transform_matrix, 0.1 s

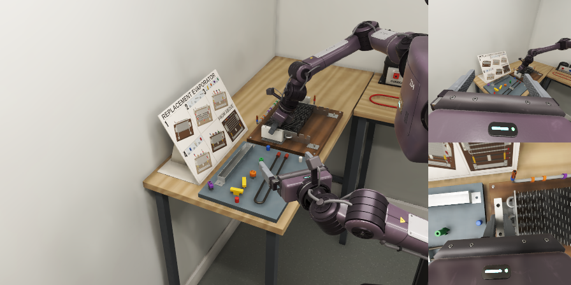R 508 -384 76, 38 -14 -91, -35 -94 0, 15. L 457 274 403, 44 -90 -7, -90 -44 -2, 110. Base. Camera 467 1142 1045, 15 -82 -56, -99 -15 -5
right matrix: 0.854 -0.353 0.382 0.508 -0.325 -0.936 -0.139 -0.384 0.406 -0.005 -0.914 0.076; gripper: 0.015
left matrix: 0.015 -0.900 0.436 0.457 -0.071 -0.436 -0.897 0.274 0.997 -0.017 -0.071 0.403; gripper: 0.110
base: 0.000 0.000 0.000

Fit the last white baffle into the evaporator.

right matrix: 0.854 -0.352 0.382 0.508 -0.324 -0.936 -0.138 -0.384 0.406 -0.006 -0.914 0.066; gripper: 0.011
left matrix: 0.014 -0.900 0.436 0.457 -0.071 -0.436 -0.897 0.274 0.997 -0.018 -0.070 0.403
